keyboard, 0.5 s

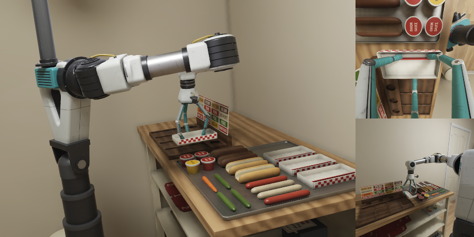R 16 413 1438, -2 100 7, -97 -4 25, 83, tips 0 -47 199, 41 23 199, -44 25 200. Base. Camera 504, -2 23 97, 100 10 0

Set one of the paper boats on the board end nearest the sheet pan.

> a24 f21 w30 x15 thumb 0 2 1 index -2 -2 0 middle 1 -2 0
